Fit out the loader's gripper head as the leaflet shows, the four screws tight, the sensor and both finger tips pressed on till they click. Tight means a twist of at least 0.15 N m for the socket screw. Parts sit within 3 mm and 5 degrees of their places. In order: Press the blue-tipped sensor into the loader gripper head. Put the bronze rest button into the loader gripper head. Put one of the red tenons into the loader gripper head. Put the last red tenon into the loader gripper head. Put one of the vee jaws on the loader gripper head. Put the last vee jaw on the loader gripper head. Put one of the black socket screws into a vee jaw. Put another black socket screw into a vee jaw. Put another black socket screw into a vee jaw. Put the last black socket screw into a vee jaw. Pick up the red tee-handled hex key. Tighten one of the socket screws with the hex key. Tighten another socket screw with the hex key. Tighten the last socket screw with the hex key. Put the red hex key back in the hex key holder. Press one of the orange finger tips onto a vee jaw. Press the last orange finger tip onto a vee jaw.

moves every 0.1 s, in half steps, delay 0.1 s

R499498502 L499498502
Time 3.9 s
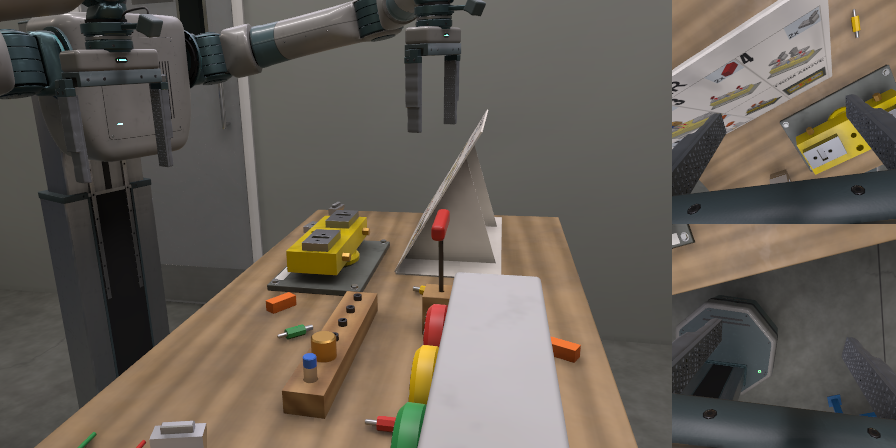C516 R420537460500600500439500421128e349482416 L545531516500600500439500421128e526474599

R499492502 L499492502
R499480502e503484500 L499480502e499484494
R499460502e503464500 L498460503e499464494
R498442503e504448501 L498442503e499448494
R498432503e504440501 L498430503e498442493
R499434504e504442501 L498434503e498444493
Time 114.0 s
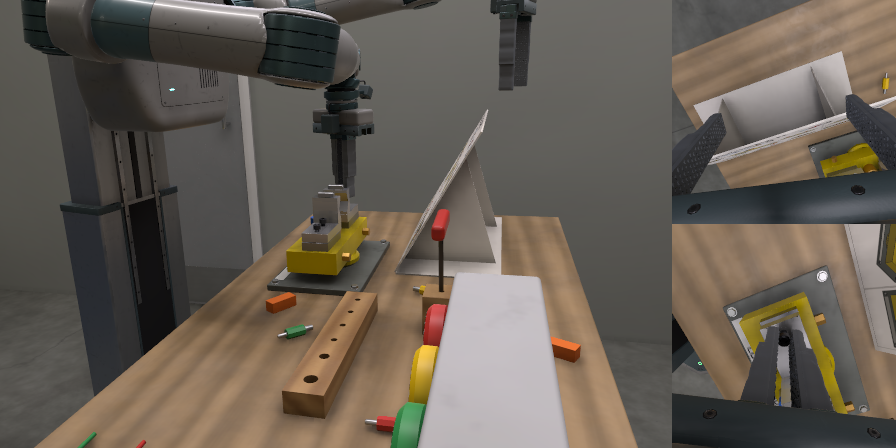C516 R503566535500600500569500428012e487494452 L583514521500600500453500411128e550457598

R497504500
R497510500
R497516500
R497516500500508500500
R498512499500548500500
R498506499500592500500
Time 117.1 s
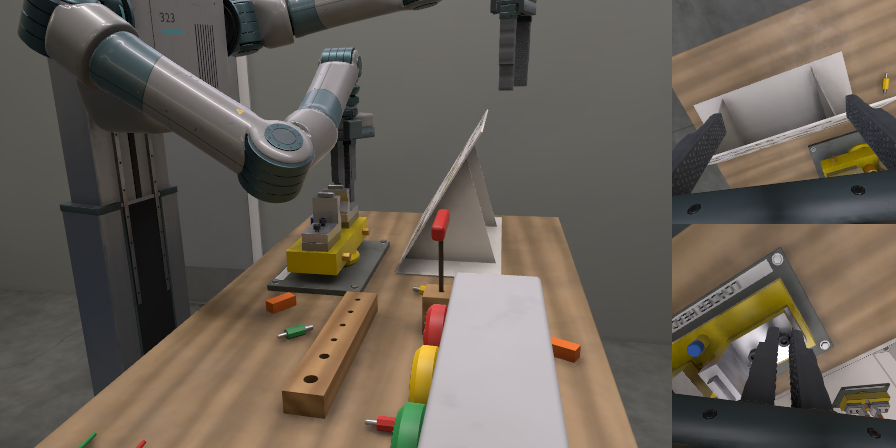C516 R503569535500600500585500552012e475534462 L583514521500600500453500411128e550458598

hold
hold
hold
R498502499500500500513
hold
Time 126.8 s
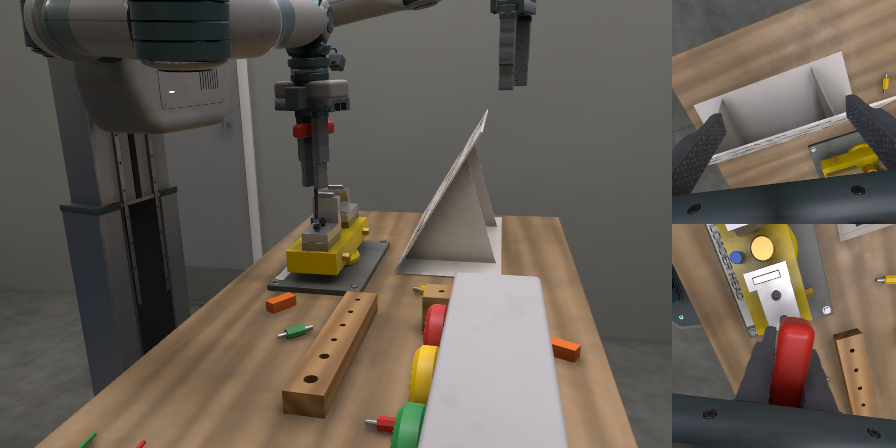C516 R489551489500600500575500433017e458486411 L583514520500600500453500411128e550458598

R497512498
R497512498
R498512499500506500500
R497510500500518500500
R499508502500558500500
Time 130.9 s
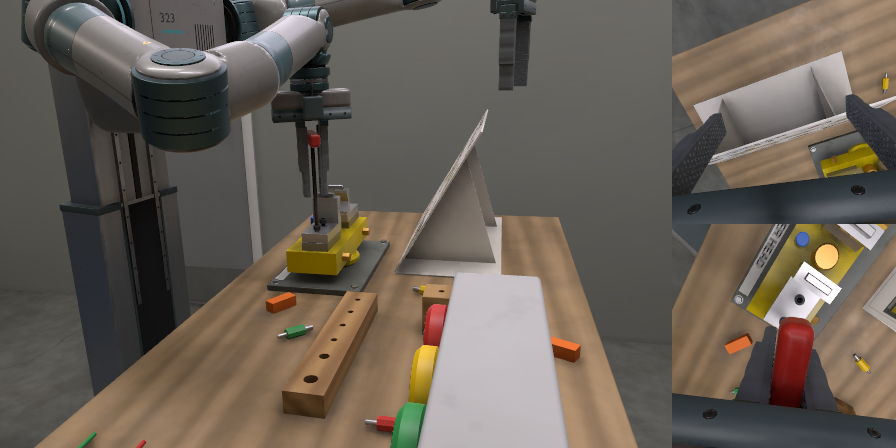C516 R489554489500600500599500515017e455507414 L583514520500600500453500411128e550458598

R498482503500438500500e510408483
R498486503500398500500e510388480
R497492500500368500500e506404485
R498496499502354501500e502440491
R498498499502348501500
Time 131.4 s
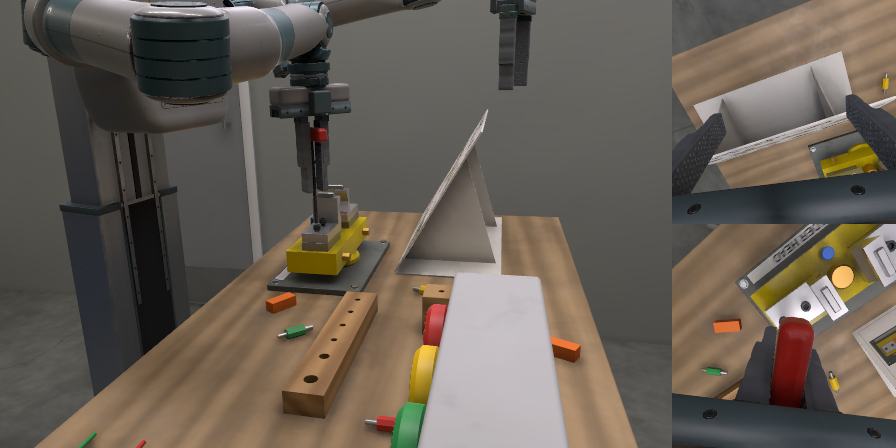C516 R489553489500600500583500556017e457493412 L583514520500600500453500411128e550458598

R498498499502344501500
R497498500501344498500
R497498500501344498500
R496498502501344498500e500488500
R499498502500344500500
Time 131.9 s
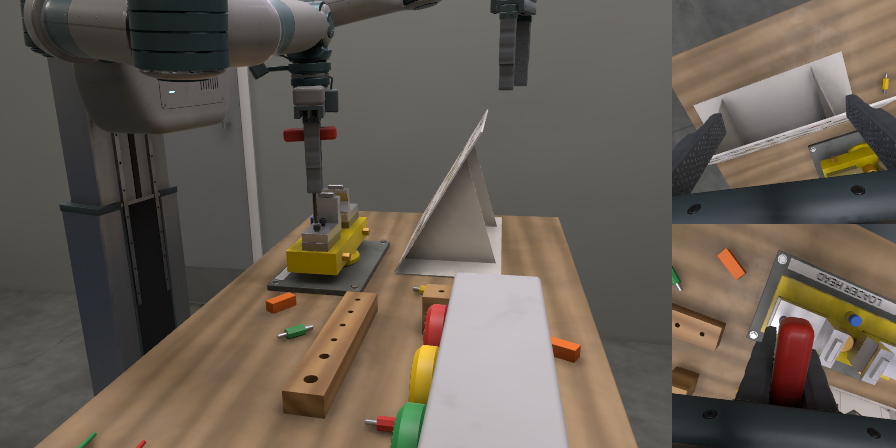C516 R489553489500600500493500600017e457489411 L583514520500600500453500411128e550458598

R499498502500344500500
R499498502500344500500
R496498502500344500500e500488497
R496498502500344500500
R496498499500344500500
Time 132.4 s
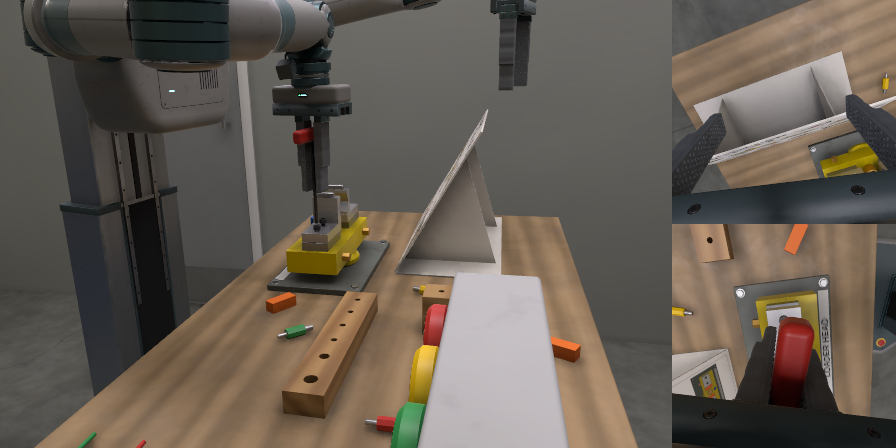C516 R489553489500600500410500543017e457486411 L583514520500600500453500411128e550458598

R497498500500344500500
R497498500500344500500
R497498500500344500500e500486497
R497498500500342500500
R497498500500342500500
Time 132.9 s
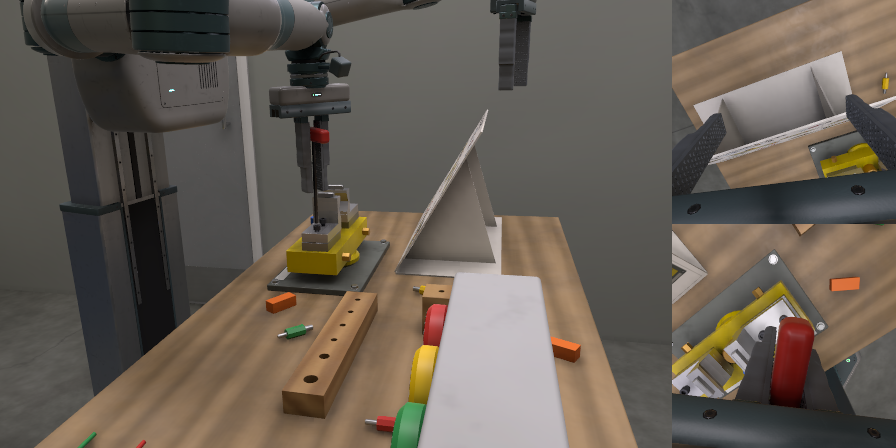C516 R489553489500600500425500434017e458484411 L583514520500600500453500411128e550458598

R497498498500344500500
R497498498500344500500
R498498499500344500500e496490495
R497498500500344500500
R497500500500348500500
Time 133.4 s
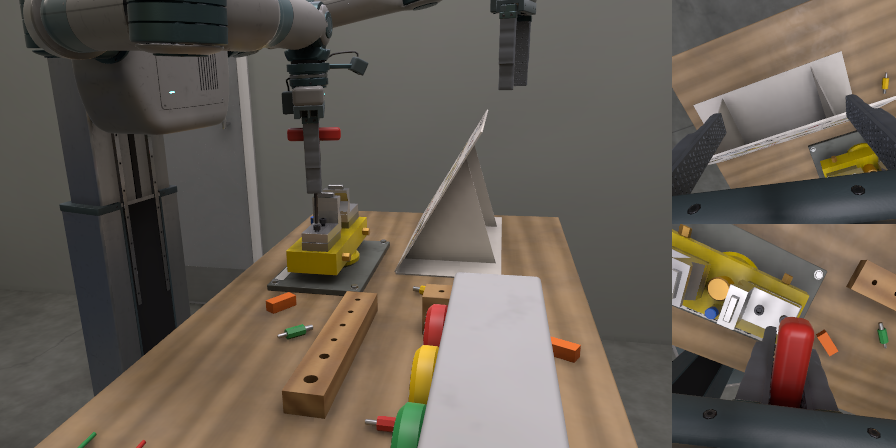C516 R489553489500600500521500402017e457482411 L583514520500600500453500411128e550458598

R497504500500386500500
R497508500500440500500
R497510500500516500500
R497508500500580500500e498510499
R497504500500624500500e498508499
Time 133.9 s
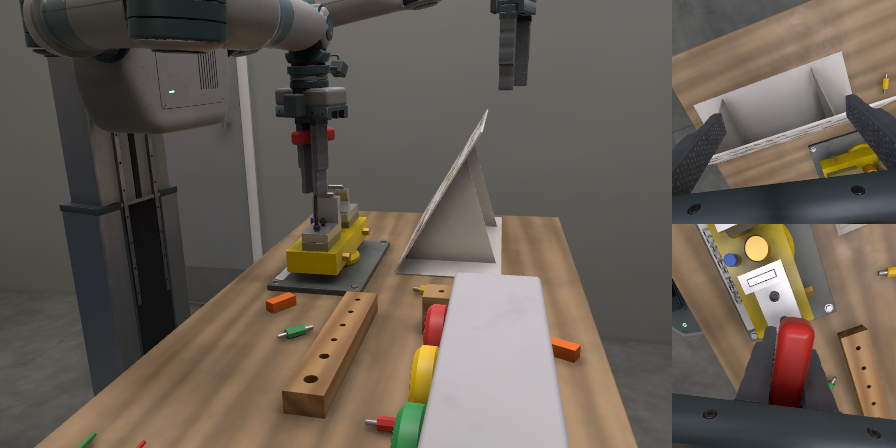C516 R489554489500600500564500423017e457483411 L583514520500600500453500411128e550458598

R497502500500644500500
R497500500500652500500
R499500502500656500500
R499500502500658500500
R499500502500658500500
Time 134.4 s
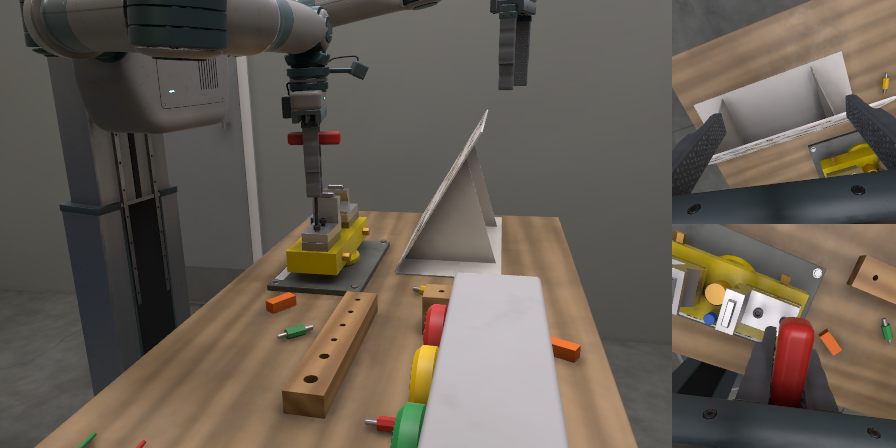C516 R489554489500600500473500404017e457485411 L583514520500600500453500411128e550458598

R497500500500656500500e499516502
R497500500500656500500
R497500500500656500500
R497500500500658500500e497514498
R497500500500658500500
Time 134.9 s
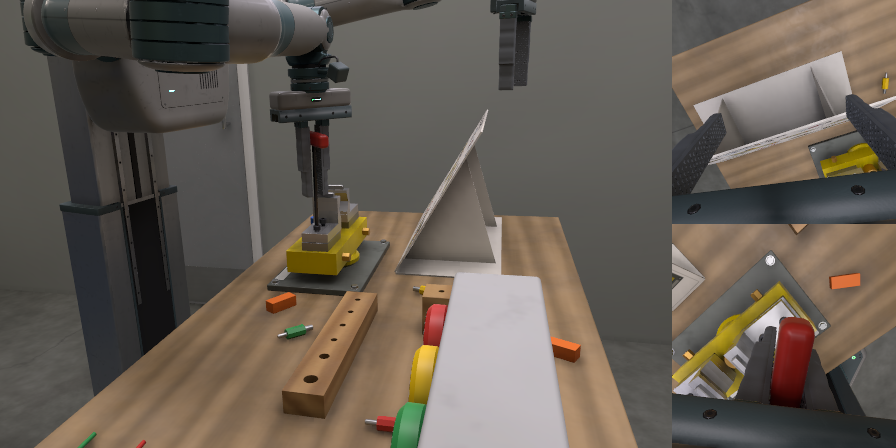C516 R489554489500600500406500467017e457487411 L583514520500600500453500411128e550457598

R497500500500658500500
R497500500500656500500
R497500500500656500500
R497500500500656500500e499512502
R497500500500658500500
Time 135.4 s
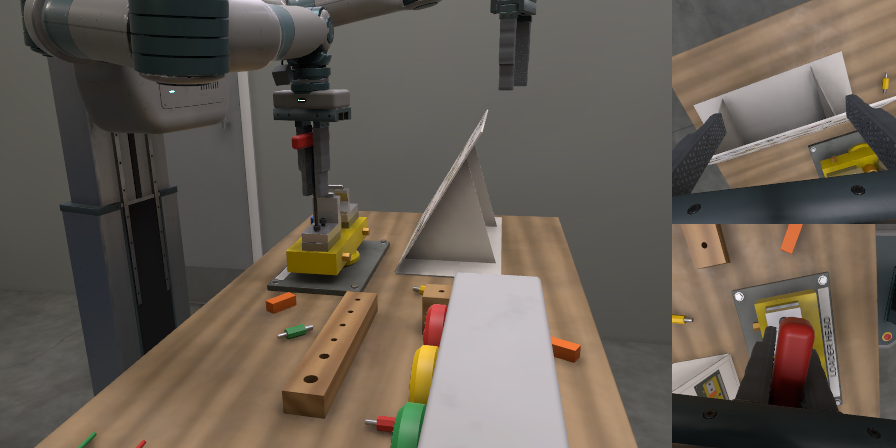C516 R489555489500600500425500566017e457490411 L583514520500600500453500411128e550458598

R497498500500658500500
R497498500500658500500
R497498500500656500500
R497498500500656500500
R497498500500656500500e497518500
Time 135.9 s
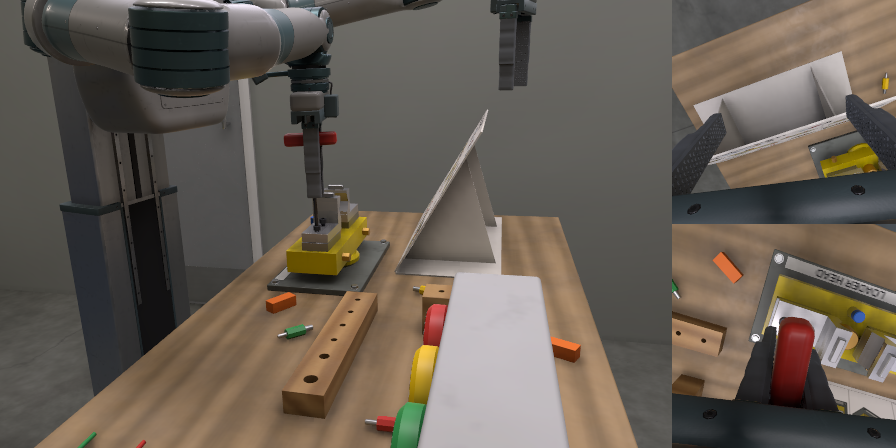C516 R489555489500600500532500595017e457494412 L583514520500600500453500411128e550458598

R497498500502658501500
R497498500502658501500
R497498500502628501500
R496498502500582500500
hold
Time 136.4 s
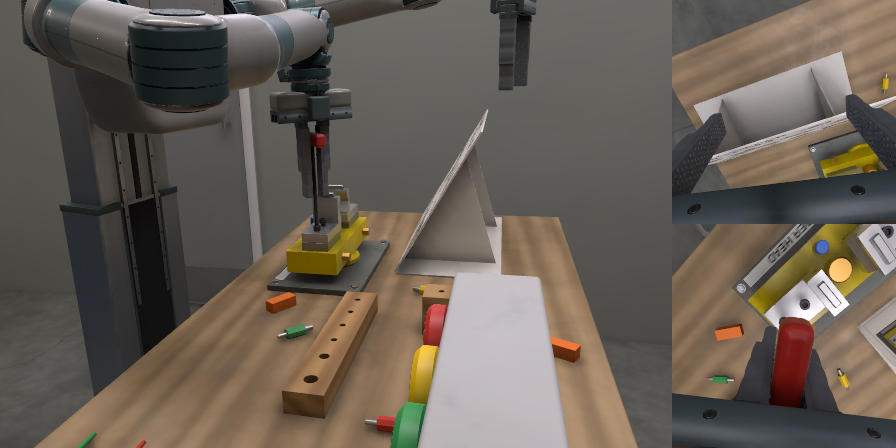C516 R489555489500600500595500531017e456497412 L583514520500600500453500411128e550458599

hold
hold
R497498500
hold
R497494500502494501500
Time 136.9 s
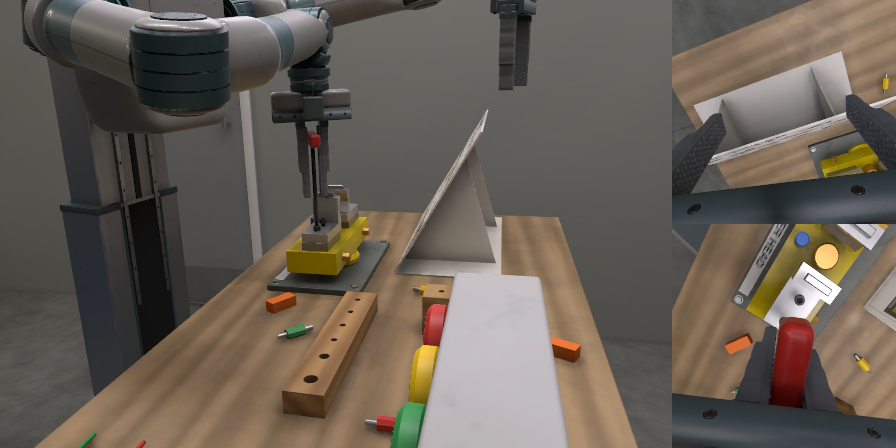C516 R489555489500600500599500514017e456498412 L583514520500600500453500411128e550458599

R497486500500488500500e501488498
R497484500500456500500e503452492
R499484502500414500500e506440495
R499490502500378500500e503448492
R499494502502356501500
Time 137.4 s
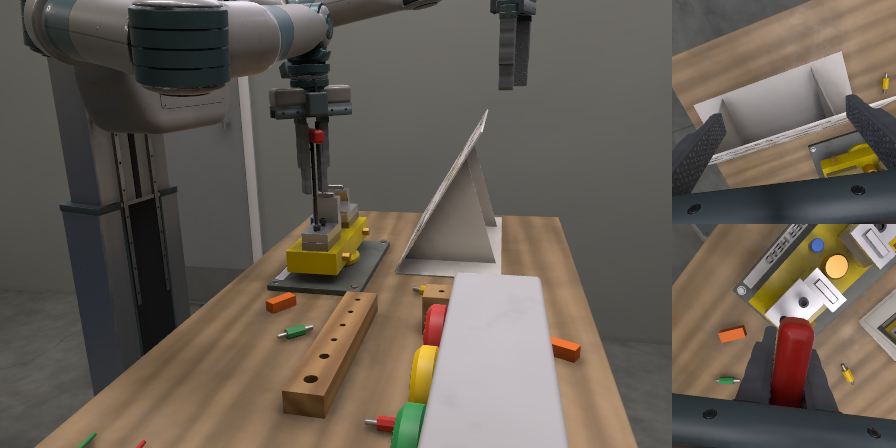C516 R489553489500600500587500549017e457490411 L583514520500600500453500411128e550458599

R497498500502348501500
R497498500500346500500
R497498500501344498500
R499498502501344498500e500490500
R499498502501344498500
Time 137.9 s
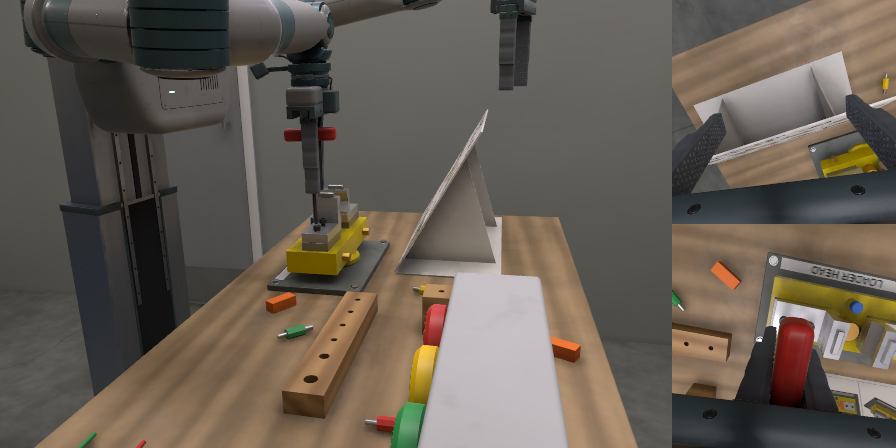C516 R489553489500600500502500600017e457488411 L583514520500600500453500411128e550458598

R497498500500344500500
R497498500500344500500e500486497
R497498500500344500500
R497498500500344500500
R497498500500344500500
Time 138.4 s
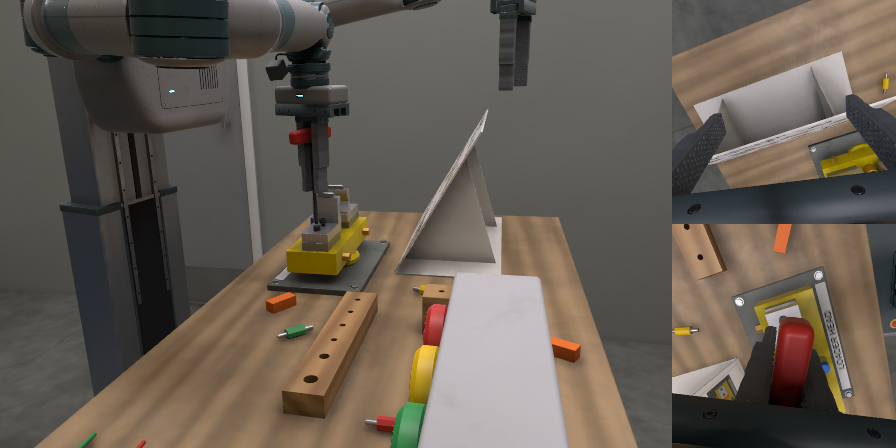C516 R489553489500600500414500551017e457485411 L583514520500600500453500411128e550458598

R496498502500342500500e502490501
R497498500500342500500
R497498500500344500500
R497500500500344500500e500488500
R497500500500344500500
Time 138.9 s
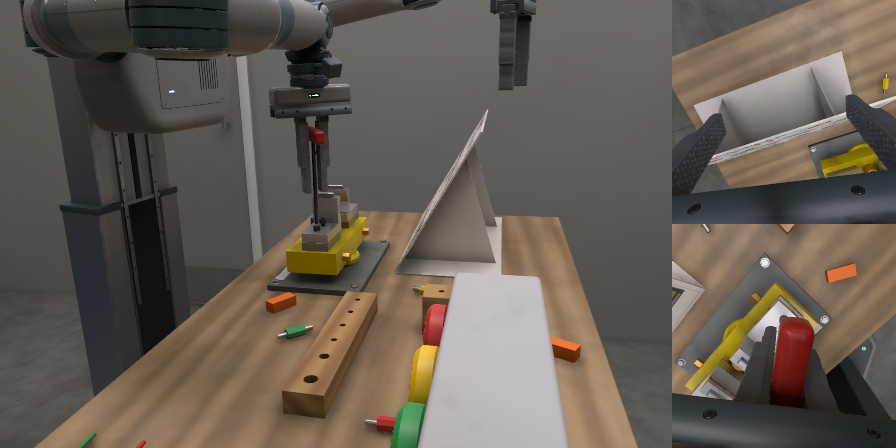C516 R489553489500600500409500459017e458484411 L583514520500600500453500411128e550458598

R497498500500344500500
R497498500500344500500
R498498499500344500500
R498498499500344500500e498492499
R498498499500344500500
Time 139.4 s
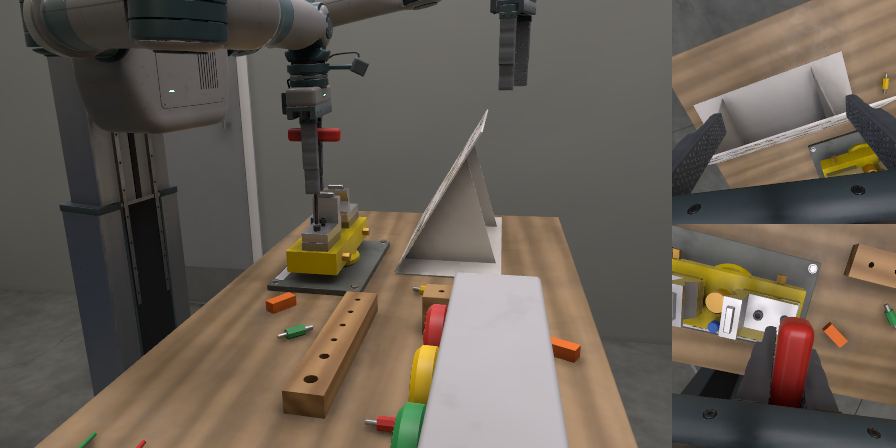C516 R489553489500600500491500400017e457482411 L583514520500600500453500411128e550458598

R497498500500344500500
R497502500500366500500
R497506500500416500500
R497510500498484499500e500502497
R497508500498556499500
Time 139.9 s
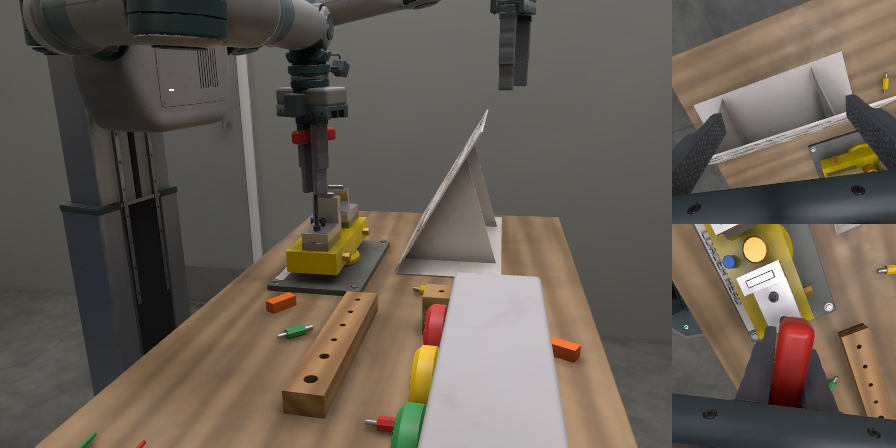C516 R489554489500600500570500428017e457481411 L583514520500600500453500411128e550457599

R497506500501608498500
R497502500500638500500
R497500500500652500500
R497500500500656500500e498514499
R497500500500656500500
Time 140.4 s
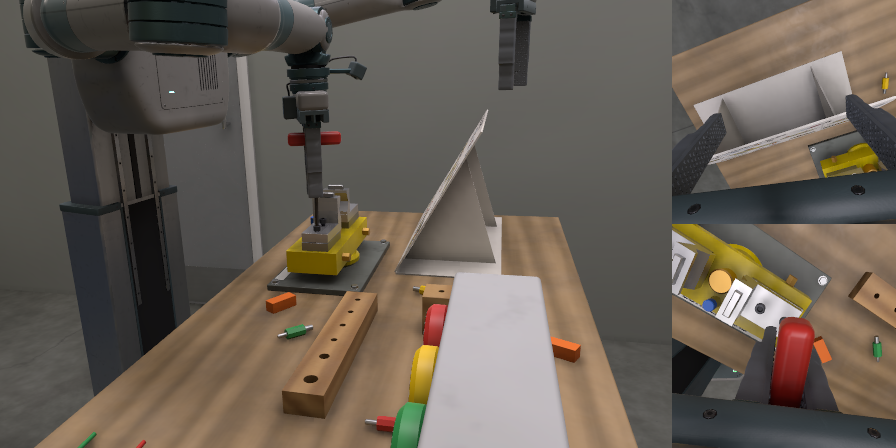C516 R489555489500600500502500400017e457483411 L583514520500600500453500411128e550458598

R497500500500656500500
R497500500500656500500
R499500502500658500500e498516499
R499500502500658500500
R497500500500658500500
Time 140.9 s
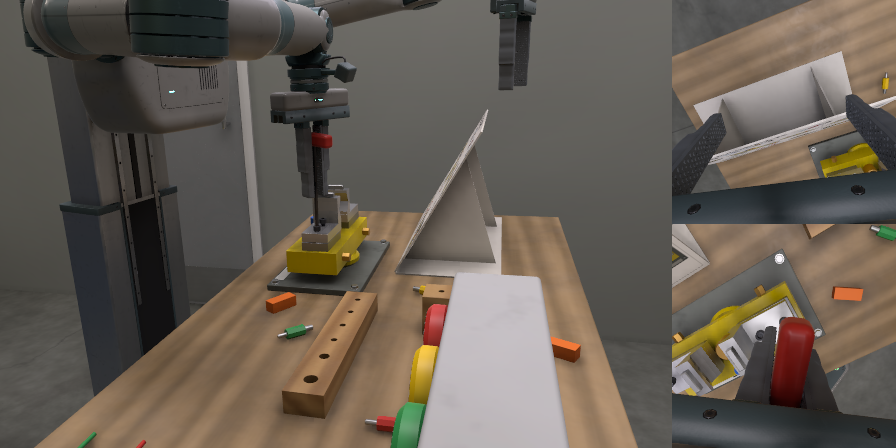C516 R489555489500600500409500459017e457486411 L583514520500600500453500411128e550458598

R497500500500656500500e497512498
R497500500500656500500
R497500500500656500500
R497500500500658500500
R497500500500658500500
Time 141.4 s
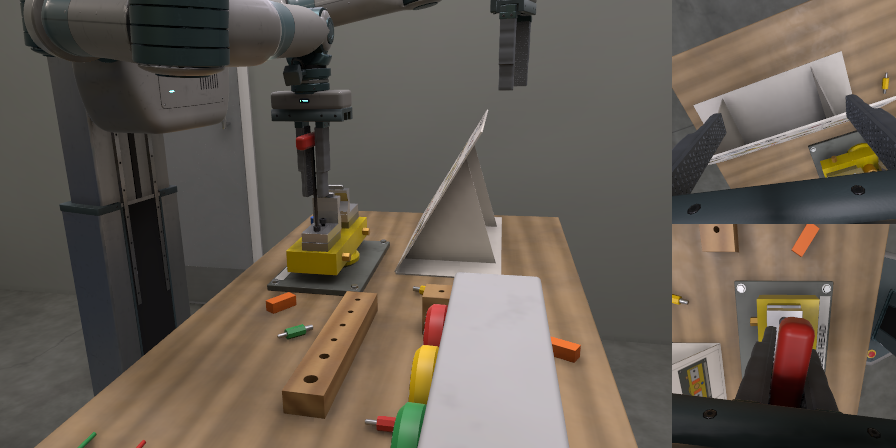C516 R489555489500600500420500559017e457489411 L583514520500600500453500411128e550458598

R497500500500658500500
R497500500500656500500e499512502
R497500500500656500500
R497498500500656500500
R497498500500658500500
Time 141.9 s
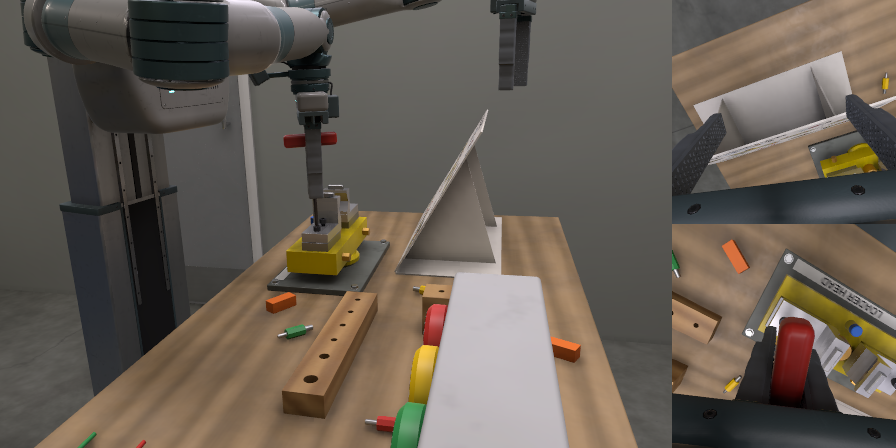C516 R489555489500600500502500600017e457491411 L583514520500600500453500411128e550458598

R497498500500658500500
R497498500500658500500
R497498500500656500500e497516500
R497498500500642500500
R497498500502600501500
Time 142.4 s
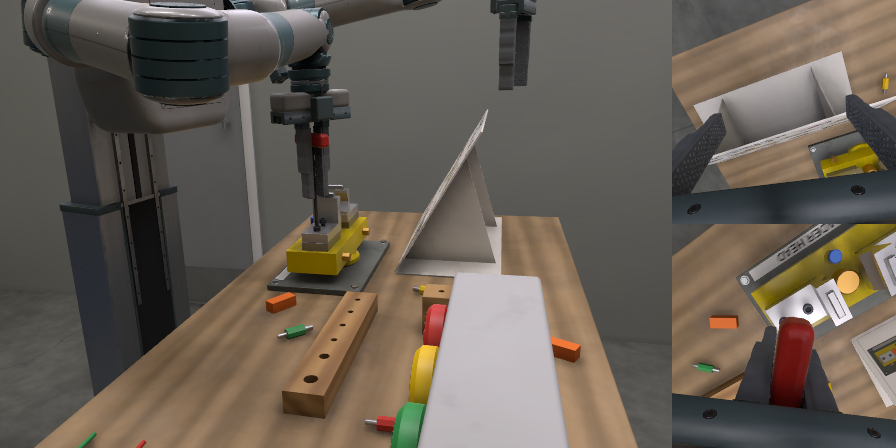C516 R489555489500600500592500538017e456495412 L583514520500600500453500411128e550458599

hold
hold
hold
R496498502500502500500
hold
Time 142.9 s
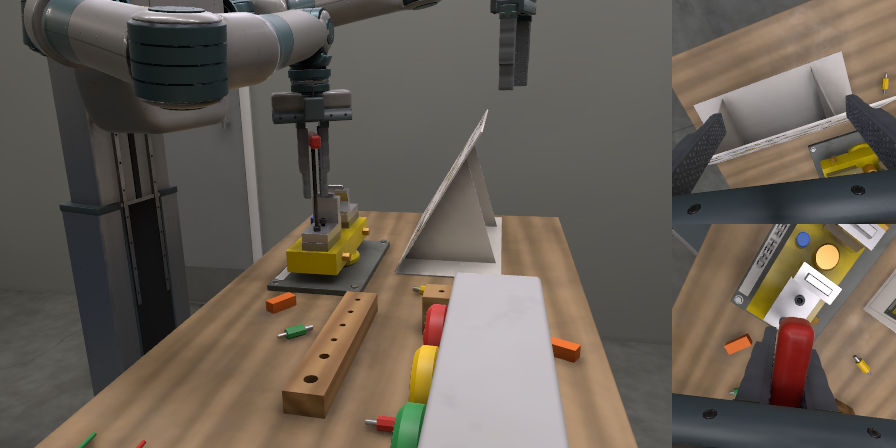C516 R489555489500600500599500515017e456496412 L583514520500600500453500411128e550458599

hold
hold
R497492500500492500500
R497484500500478500500e501478496
R497482500500440500500e505448496
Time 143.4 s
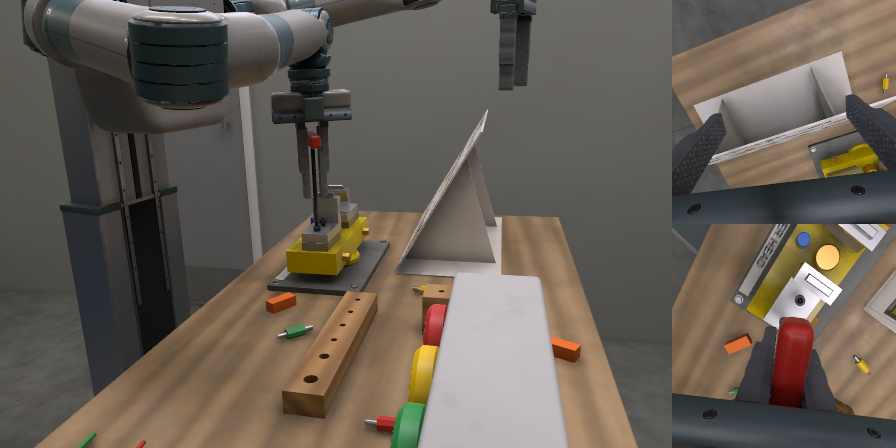C516 R489555489500600500599500517017e456496412 L583514520500600500453500411128e550458599

R499486502500398500500e505450496
R499492502500368500500e502460494
R499496502502352501500e501478498
R497498500500348500500
R499498502501344498500
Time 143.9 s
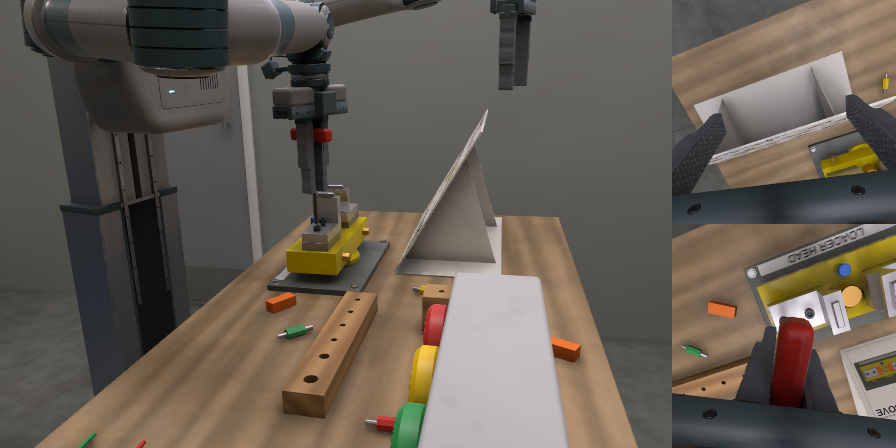C516 R489553489499600500554500584017e457488411 L583514520500600500453500411128e550458598

R497498500501344498500
R497498500501344498500e498488499
R497498500500344500500
R497498500500344500500
R499498502500344500500
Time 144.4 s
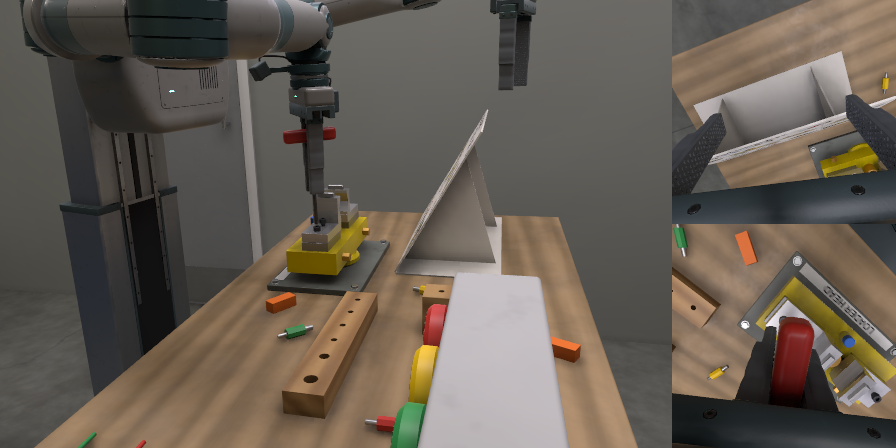C516 R489553489500600500462500593017e457486411 L583514520500600500453500411128e550458598

R499498502500344500500
R497498500500344500500e502488501
R497498500500344500500
R497498500500344500500
R497498500500344500500
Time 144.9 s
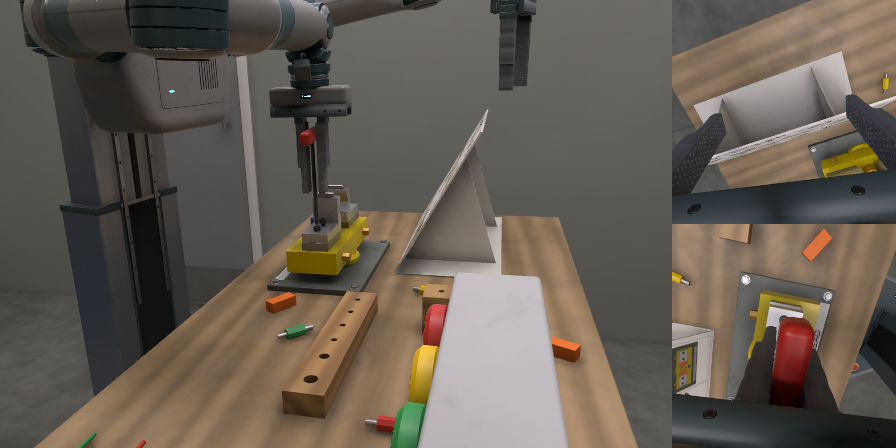C516 R489553489500600500401500513017e458484411 L583514520500600500453500411128e550458598

R497498500500344500500e498488496
R496500499500344500500
R496500499500344500500
R497498500500344500500
R497498500500344500500e500492500
